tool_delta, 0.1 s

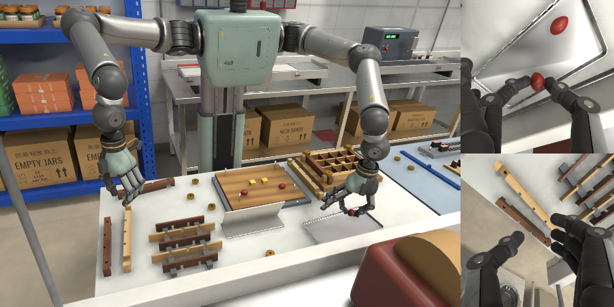R -276 540 685, 0 100 0, 93 0 -38, 36, tips 0 -27 145, 23 26 147, 0 26 147, -23 26 147. L 417 640 764, -4 100 1, 95 4 -32, 16, tips 0 18 145, 23 -88 140, 0 -16 147, -23 -88 140. Base. Camera 713, 2 50 86, 100 -4 0

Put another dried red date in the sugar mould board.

R500500500500500500499t500500500i500500500m500500500r500500500 L509454486500501510485t500496499i500502501m500506498r500501501 B500500500
